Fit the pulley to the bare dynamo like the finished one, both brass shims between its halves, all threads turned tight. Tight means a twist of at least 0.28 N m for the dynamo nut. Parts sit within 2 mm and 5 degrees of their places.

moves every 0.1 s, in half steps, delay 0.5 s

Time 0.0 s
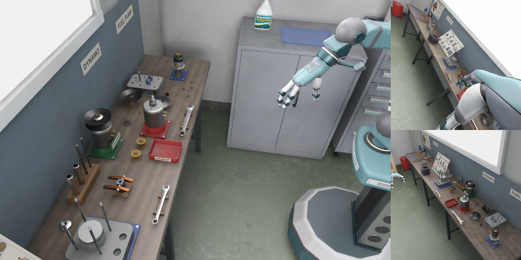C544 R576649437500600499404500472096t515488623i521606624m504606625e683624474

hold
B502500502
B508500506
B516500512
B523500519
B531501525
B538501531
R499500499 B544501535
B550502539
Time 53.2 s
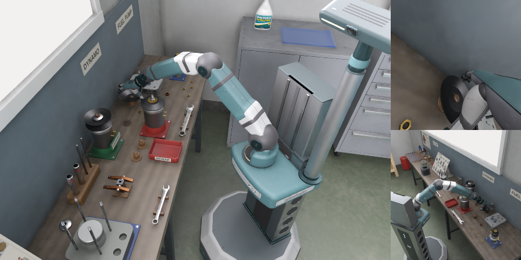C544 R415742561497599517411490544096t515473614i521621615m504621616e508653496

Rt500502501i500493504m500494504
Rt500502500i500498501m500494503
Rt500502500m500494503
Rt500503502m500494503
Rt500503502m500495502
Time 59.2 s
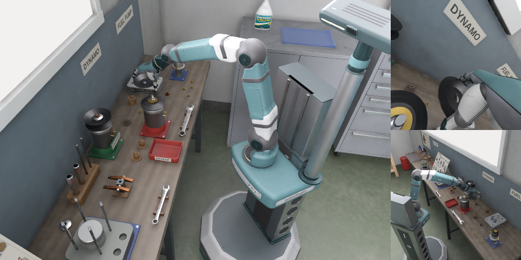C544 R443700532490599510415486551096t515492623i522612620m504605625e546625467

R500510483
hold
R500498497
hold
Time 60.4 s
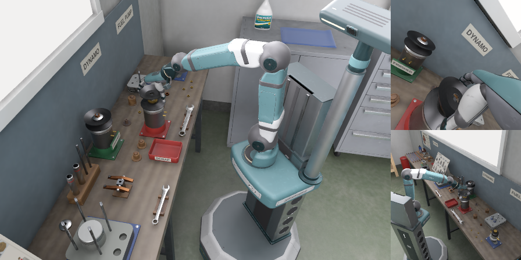C544 R450702512489599506412488546096t515492623i521612621m504604626e556624460

R500506500
hold
hold
hold
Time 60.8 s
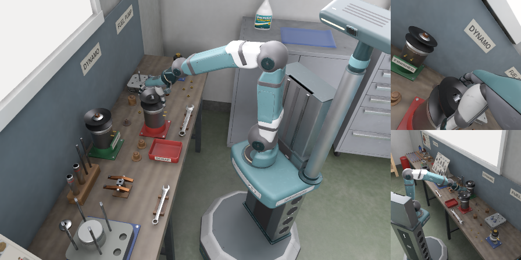C544 R450706512489599506412487546096t515492623i521612621m504604626e555624461

R500500500t499509501i499489503m501490501
Rt499500500i500500501m500500501
Rt500498500i500502499m500502500
Rt500496499i500503497m500503498
Rt500492498i500509493m500509494
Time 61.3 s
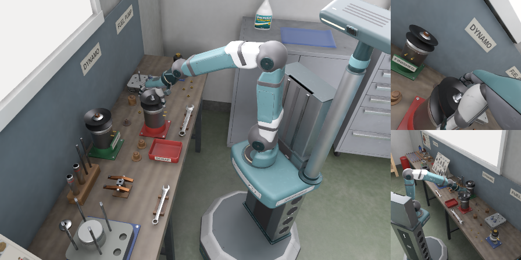C544 R450707512489599506412487546096t515492623i521612621m504604626e554624461

Rt500483491i500516486m501514489
Rt503482488i500510492m501513490
Rt500490492i500501499m500506495
Rt498499498i500494506m500501500
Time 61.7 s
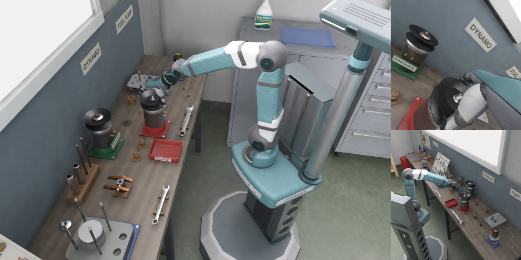C544 R450707512489599506412487546096t515487622i521615619m504608625e554624461

Rt498502501i500494505
Rt500501501
hold
Rt500501500
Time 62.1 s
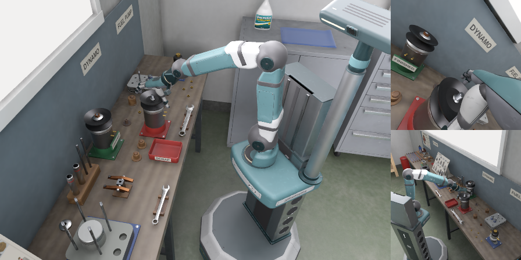C544 R450707512489599506412487546096t517469612i521627609m504622614e554624461

Rt500501500
R500494500
R500482500
R500470500
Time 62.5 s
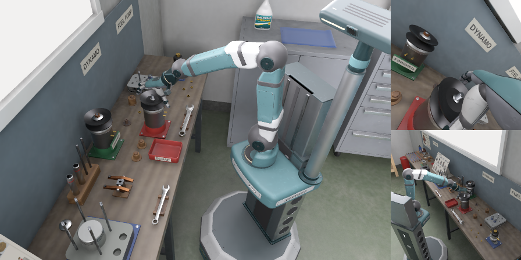C544 R450707512489599506412487546096t515472614i521621614m504621616e554624461

R500460500
R500458500
R500464500
R500476500
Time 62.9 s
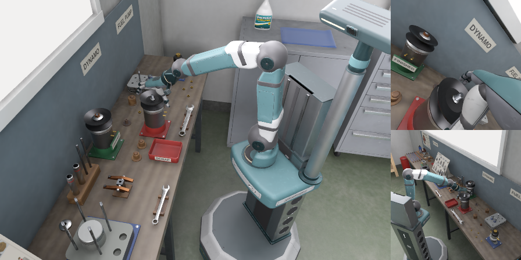C544 R450705512489599506412487546096t514473614i521621614m504621616e555624461

hold
R500498500
hold
hold
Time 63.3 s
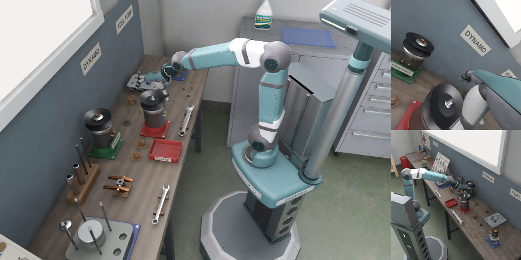C544 R450697512489599506412487546096t514473614i521621614m504621616e558624460

Rt501500500i499499501m500499500
Rt501503503i498496504m499488503
Rt502507506i496490507m500446494
Rt499512507i495486508m501430474
Rt501512506i496488506m502444460
hold
Rt500504502
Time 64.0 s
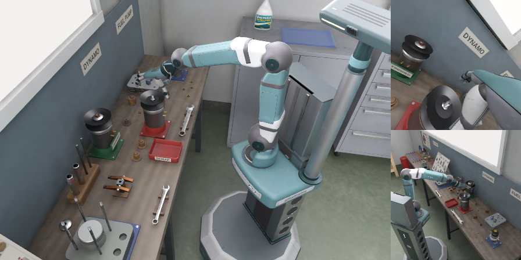C544 R450696512489599506412487546096t514473614i521621615m504620616e558624459

Rm501498493
Rm501499495
R499494501
R494482503
